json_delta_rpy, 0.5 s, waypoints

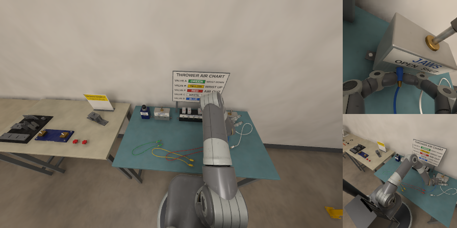R 726 -282 46, 74 -30 -60, 2 -88 47, 7, tips 0 -16 156, 30 127 155, 0 14 159, -30 126 156. Base. Head 6 49. Camera 16 165 916, 66 7 -75, 10 -99 0

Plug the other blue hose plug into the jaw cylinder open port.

{"arm": {"position": {"x": -1.2, "y": 0.0, "z": 0.5}, "rotation": {"roll": 0.2, "pitch": -0.3, "yaw": 0.2}, "grip": 0.00, "thumb": {"thumb_x": 0.0, "thumb_y": 18.1, "thumb_z": -11.9}, "index": {"index_x": 0.0, "index_y": -0.1, "index_z": 0.1}, "middle": {"middle_x": 0.0, "middle_y": -30.7, "middle_z": -21.2}, "ring": {"ring_x": 0.0, "ring_y": 0.7, "ring_z": 0.1}}, "base": {"forward": 0.3, "left": 0.0, "turn_left": 0.0}, "head": {"pan": -0.1, "tilt": 0.0}}
